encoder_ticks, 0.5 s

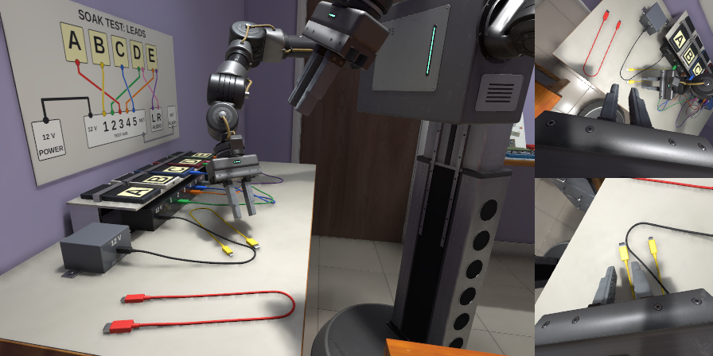R joints 92 6 -125 80 -27 20 -110, 536 35 62, -12 48 -87, 97 24 0, 25. L joints 127 49 -115 129 -56 0 -6, 503 234 304, 39 -29 -88, 0 -95 31, 17. Torso joints 734. Base. Camera 685 626 321, -31 -91 -29, -95 32 2
3098,2115,622,2964,1735,2276,791,25,3488,2602,734,3513,1409,2051,1984,17,734,0,0,2048

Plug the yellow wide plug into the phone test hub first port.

3119,1982,595,2897,1580,2248,827,21,3494,2602,736,3512,1407,2059,1985,17,730,0,0,2048
